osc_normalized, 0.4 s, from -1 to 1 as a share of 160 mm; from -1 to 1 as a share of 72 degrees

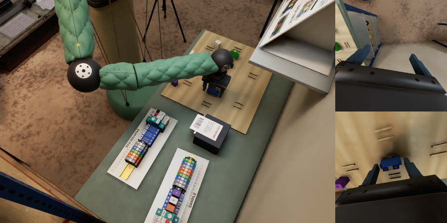R 740 -45 39, 0 0 -100, 95 32 0, 69. L 498 548 253, 0 0 -100, 0 100 0, 110. Base. Camera 1075 -625 953, -37 34 -86, 67 74 0

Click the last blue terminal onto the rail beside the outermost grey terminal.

[-0.005, -0.003, -0.002, -0.001, 0.002, 0.000, 0.19, 0.000, 0.000, 0.000, 0.000, 0.000, 0.000, -1.00, 0.000, 0.000, 0.000]
